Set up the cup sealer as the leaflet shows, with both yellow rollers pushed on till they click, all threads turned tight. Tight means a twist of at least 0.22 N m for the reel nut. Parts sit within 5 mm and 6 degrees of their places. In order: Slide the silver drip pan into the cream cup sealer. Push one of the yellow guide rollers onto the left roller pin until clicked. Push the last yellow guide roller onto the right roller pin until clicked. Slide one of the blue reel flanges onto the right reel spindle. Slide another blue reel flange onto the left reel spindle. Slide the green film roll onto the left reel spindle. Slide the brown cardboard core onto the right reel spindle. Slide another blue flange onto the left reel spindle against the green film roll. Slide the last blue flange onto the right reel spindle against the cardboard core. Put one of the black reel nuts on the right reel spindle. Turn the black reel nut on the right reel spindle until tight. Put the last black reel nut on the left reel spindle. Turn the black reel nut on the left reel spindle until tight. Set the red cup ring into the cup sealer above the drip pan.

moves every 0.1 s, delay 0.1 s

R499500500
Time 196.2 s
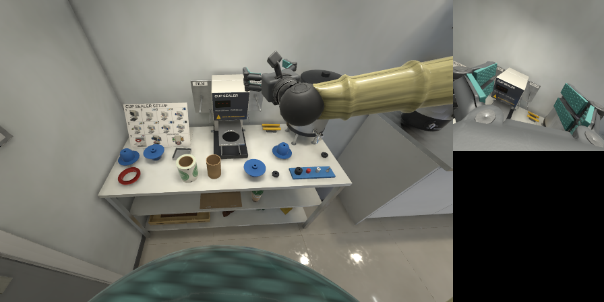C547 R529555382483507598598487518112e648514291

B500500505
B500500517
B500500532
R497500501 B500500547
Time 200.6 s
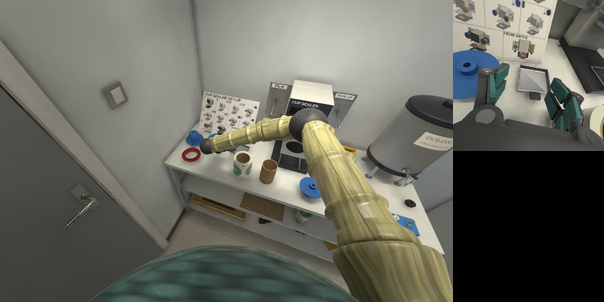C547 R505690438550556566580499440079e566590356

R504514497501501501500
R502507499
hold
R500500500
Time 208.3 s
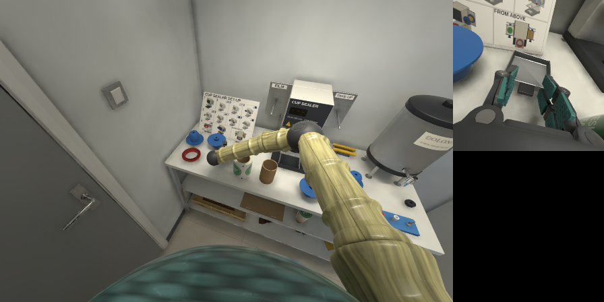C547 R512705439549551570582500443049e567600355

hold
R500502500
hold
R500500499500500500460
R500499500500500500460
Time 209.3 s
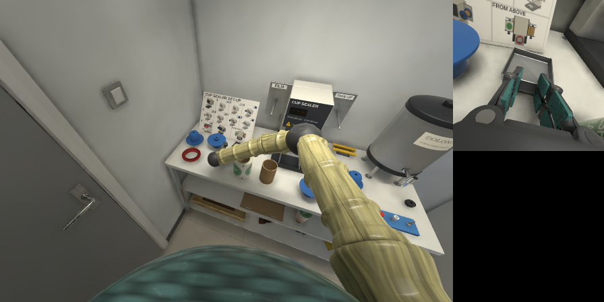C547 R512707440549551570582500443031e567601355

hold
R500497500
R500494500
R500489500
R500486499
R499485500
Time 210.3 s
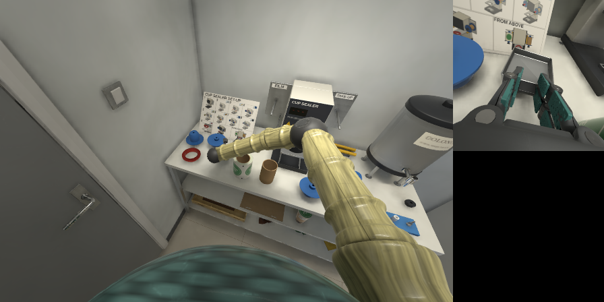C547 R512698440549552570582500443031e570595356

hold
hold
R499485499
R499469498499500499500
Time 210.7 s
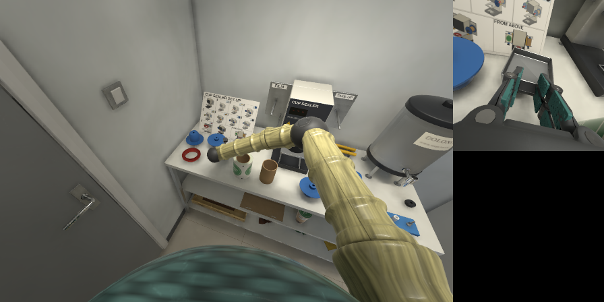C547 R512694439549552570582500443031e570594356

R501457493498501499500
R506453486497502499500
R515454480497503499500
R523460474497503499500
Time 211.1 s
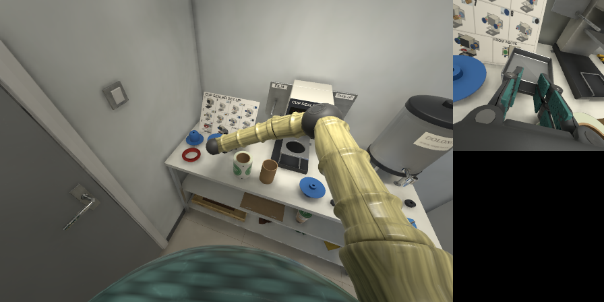C547 R515676434551554567581497441031e578579355

R529467469497503499500e533469492
R532472467498503500500e537471489
R534476466e538475487
R535480465499502500500
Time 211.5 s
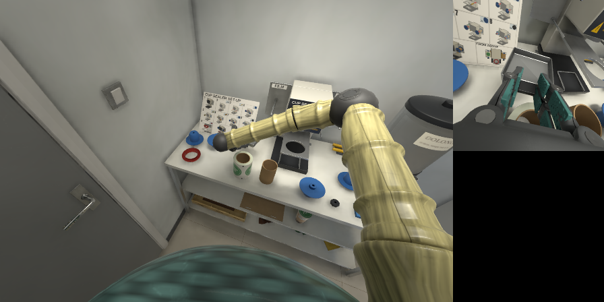C547 R528664420552556564579495439031e595566351

R537483463499501500500
R537486462
R537489462499500501500
R538491461
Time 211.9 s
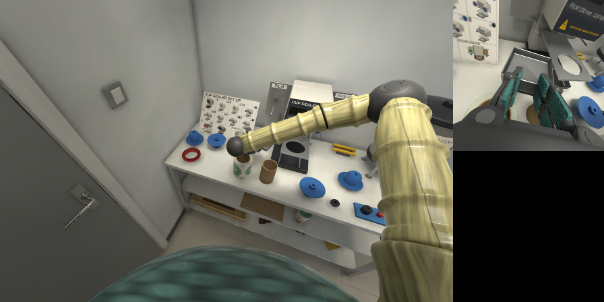C547 R544657403551558564580496440031e613559342

R538493461500499500500
R537495461501498500500
R536498460501498500500
R536502459501497500500
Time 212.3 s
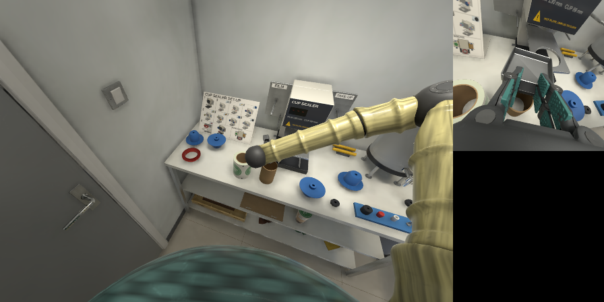C547 R560655386549557566581497442031e631555330

R536508461502495500500
R534514463502493500500
R530525470503492500500
R524535480503491499500
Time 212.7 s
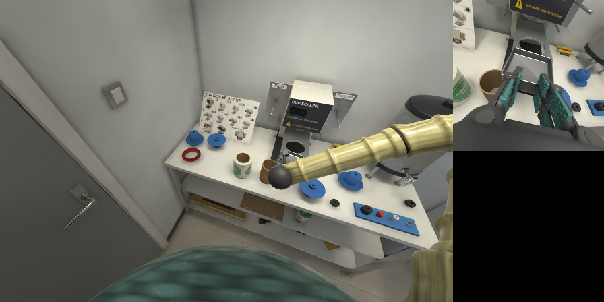C547 R575661371541555573587500451031e648559316

R517544495503491498500
R512547508502492499500
R510548517501494500500
R508544521501496500500e492522511
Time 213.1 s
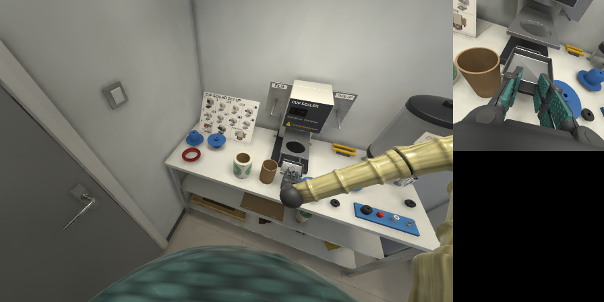C547 R582682372533552579592500462031e651570315

R506535519501497500500e491517511
R504526516
R503516512500499500500
R502509507
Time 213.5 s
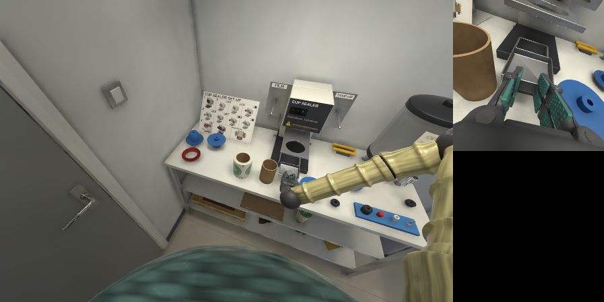C547 R584694380530552580594500465031e648576319

R501504503
R499501501
hold
hold
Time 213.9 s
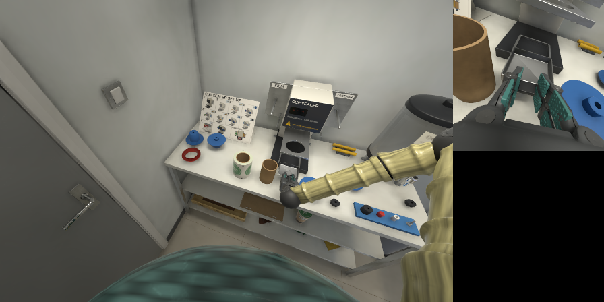C547 R584695380530552580594500465031e647577319

hold
R500500501
R501501503
R501501505
R500501505
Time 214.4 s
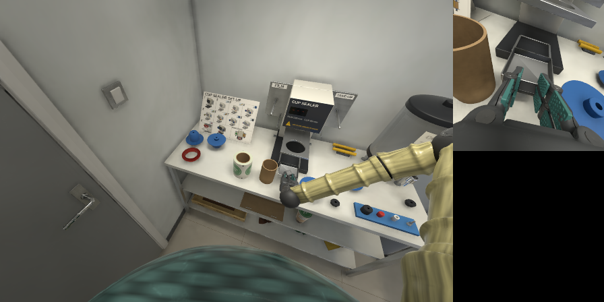C547 R585695381530552580594500465031e647577319

R500501504
R501502504
R501501505
R501500505
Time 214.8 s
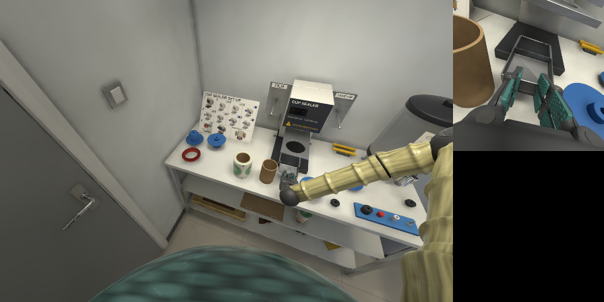C547 R585696384530552580594500465031e647577320

R502499505
R502499505
R501499505
R501500505
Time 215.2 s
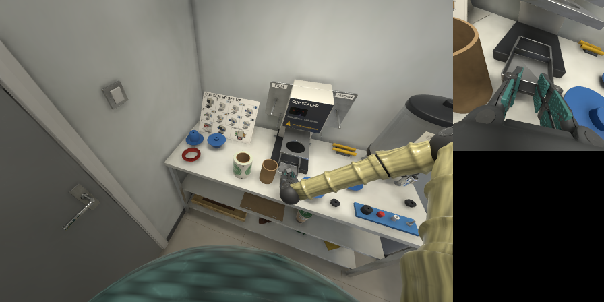C547 R586696386530552580594500465031e646577320

R501499504
R500499502
hold
hold
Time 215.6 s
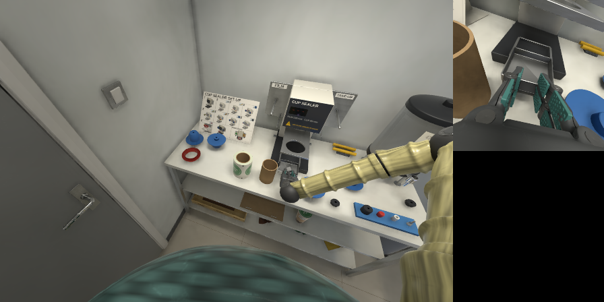C547 R586696387530552580593500464031e646577320

R502500507
R505500514
R506499519
R507499522
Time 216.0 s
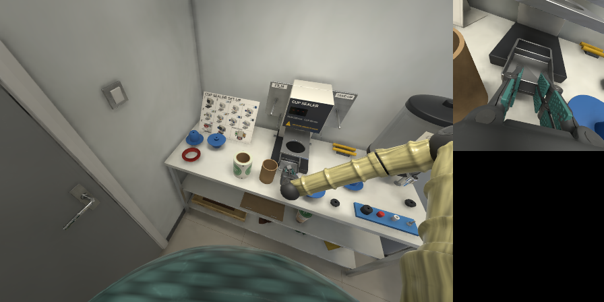C547 R589697393530552580594500465031e646576320

R508499524
R508499525e496496504
R507499522e496496504
R506500518500500500500e497498503
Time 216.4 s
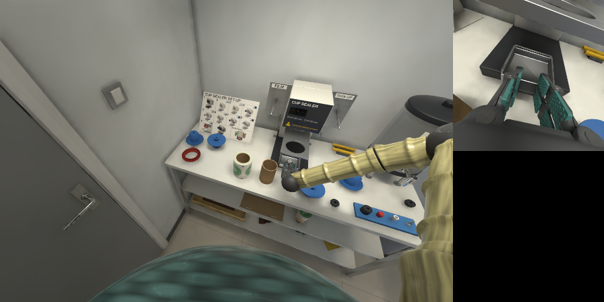C547 R592698403531552580593500464031e644576322

R504500513e498499502
R503499510
R502500507
R501500505
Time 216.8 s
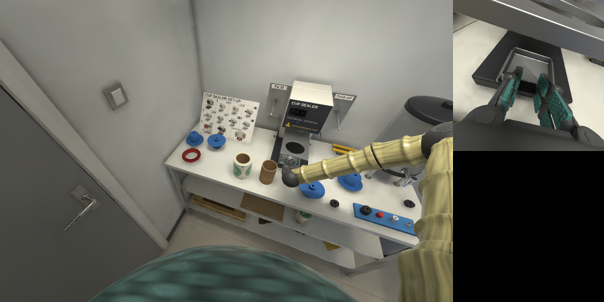C547 R594699408531552580593500464031e643576323

R501499503501500500500
hold
hold
hold
R500500503501500500519
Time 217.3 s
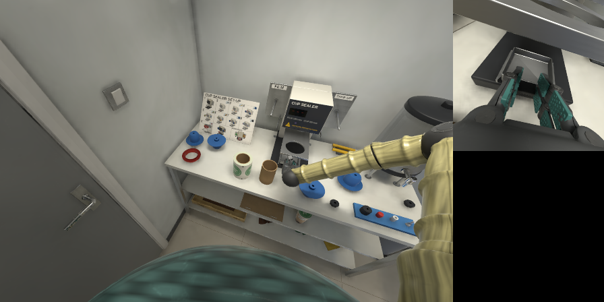C547 R594699408530552580593500464031e644576323

hold
R500500501
hold
hold
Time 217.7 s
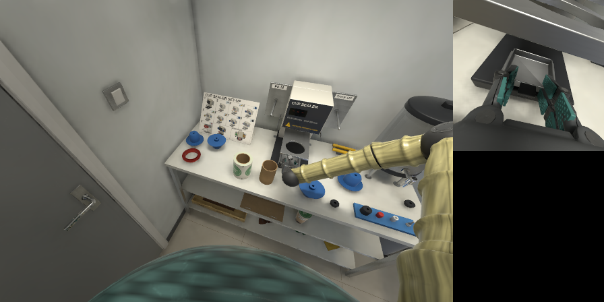C547 R594699409530552580593500464050e643576323

hold
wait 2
R496498491
R493496482500500501500
R492492475499501504500
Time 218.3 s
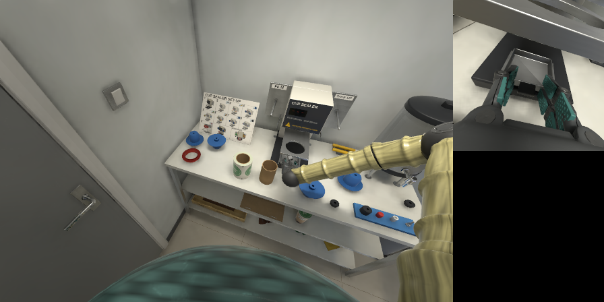C547 R593698405530552580593501464050e645576322

R494489470498502508500
R502483469497503515500
R511477470495502520500
R519474471494502522500
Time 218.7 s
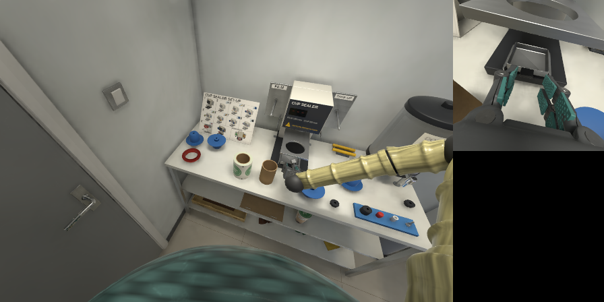C547 R593692393524560577591515461050e658572307

R523474471493502523500
R526475472494503522500
R529477473495504521500
R533480473497506520500e529500424
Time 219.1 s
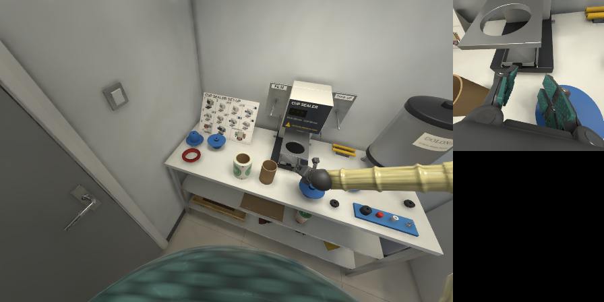C547 R603681381505571570580539455050e676567275

R535482474498508520486e524508423
R536486476499509519500
R537490477499511517500
R538494479500513515500
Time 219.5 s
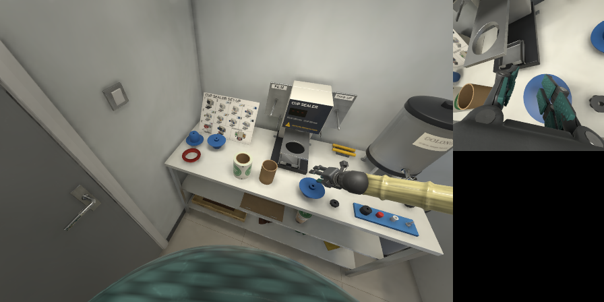C547 R619674370493572569559559444036e684574241

R539496481502515514500
R540500483503518513500
R542503484503520512500
R541506488503522511500
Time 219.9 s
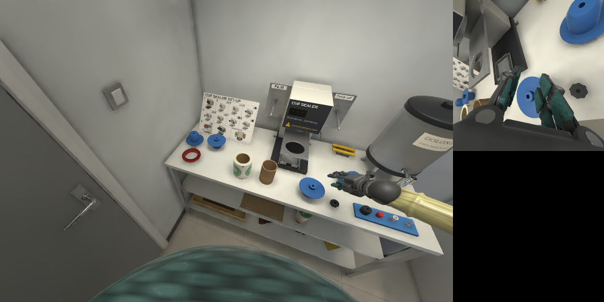C547 R637673361495569572529570435036e684593214

R539508491503523509500
R535510495501525507500
R531511499500526507500
R524509502499523506500
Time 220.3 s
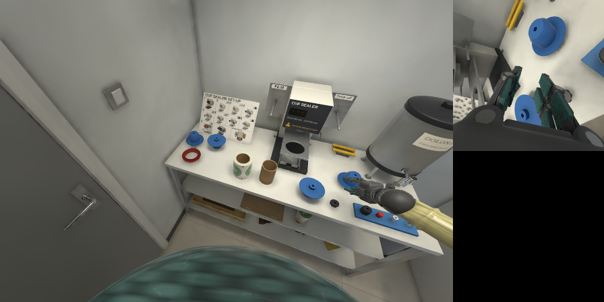C547 R653677358512567573495574433036e681604207

R517506503498519504500
R510502502498513503500
R504500501499508503500e500504504
R500500500499504502500e497513500
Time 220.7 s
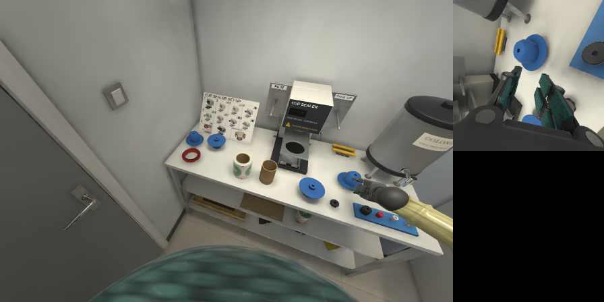C547 R660680359525570567472571435036e682605210

R499500500500502501500
Re498507498
hold
hold
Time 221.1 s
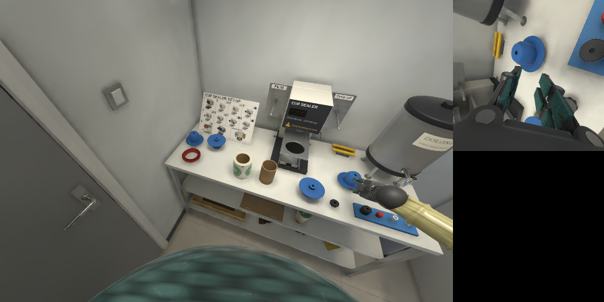C547 R660680359525571566470571436036e681609210

hold
B503500500
B514500500
B528500500
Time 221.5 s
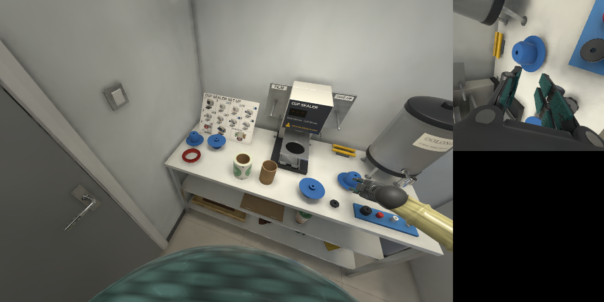C547 R660680360525570567470571436036e681609210

R500502504499500500500 B541500500
B551500500
B555500500
B553500501
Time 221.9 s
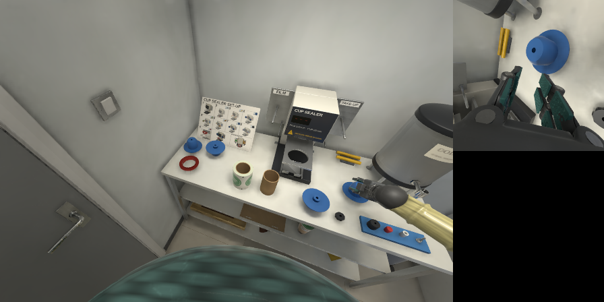C547 R660680359525571566470570436036e681608209

B547500501
B536500500
B523500500
hold
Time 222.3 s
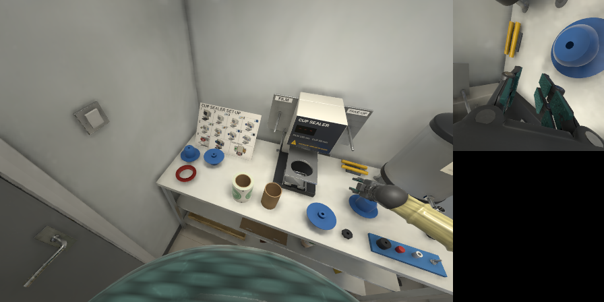C547 R660681358525571566470570435036e681608209

hold
hold
hold
hold
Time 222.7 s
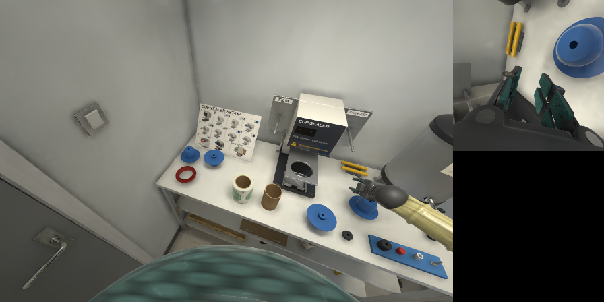C547 R660680359525571566470570436036e681608210

hold
hold
hold
hold
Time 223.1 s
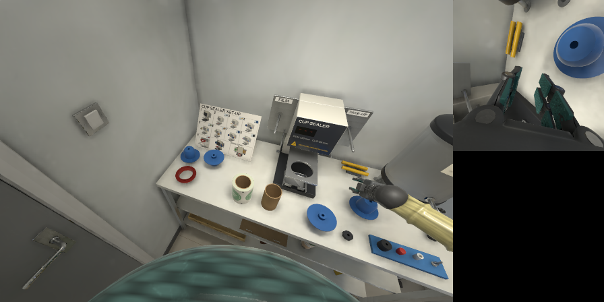C547 R660680359525571566470570436036e681608210

R503499506496498502500
R507499511492495504500
R509497514492494504500e509459528
R509498513493494504500e506460528
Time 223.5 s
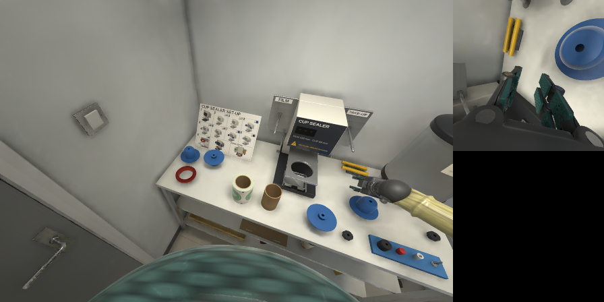C547 R663680363518577561471563428036e684596218

R511497511493494503500e505445534
R512497512493495502500e503434543
R512500515493496502500e497443547
R512502518492496501500e494453549
